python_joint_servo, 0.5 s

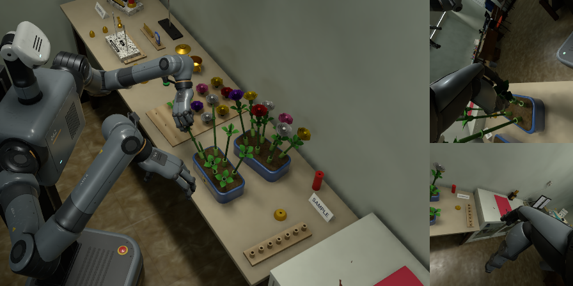R joints 68 74 -24 110 -103 100 -135, 500 -176 1260, 0 0 -100, 100 0 0, 96, tips 17 -13 122, 29 106 123, 6 107 125, -18 107 121. L joints -8 37 18 128 87 -93 -81, 435 291 969, 39 -14 -91, 11 99 -11, 10, tips 17 -28 123, 25 -64 124, 6 -45 63, -14 -43 56. Torso joints 696. Base. Camera 758 -931 2333, -12 64 -76, 98 19 1
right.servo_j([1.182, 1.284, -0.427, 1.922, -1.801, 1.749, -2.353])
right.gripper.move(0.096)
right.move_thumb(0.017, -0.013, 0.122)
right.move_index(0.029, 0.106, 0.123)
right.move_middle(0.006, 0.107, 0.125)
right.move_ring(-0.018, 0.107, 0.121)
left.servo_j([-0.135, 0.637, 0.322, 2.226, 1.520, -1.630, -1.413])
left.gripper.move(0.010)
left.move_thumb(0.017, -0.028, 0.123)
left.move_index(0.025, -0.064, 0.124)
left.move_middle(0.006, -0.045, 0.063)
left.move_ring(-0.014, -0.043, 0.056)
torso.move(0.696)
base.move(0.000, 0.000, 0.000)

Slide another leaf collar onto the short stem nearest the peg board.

left.servo_j([-0.129, 0.631, 0.291, 2.201, 1.494, -1.609, -1.433])
left.gripper.move(0.000)
left.move_thumb(0.018, -0.037, 0.121)
left.move_index(0.024, -0.055, 0.122)
left.move_ring(-0.013, -0.042, 0.056)
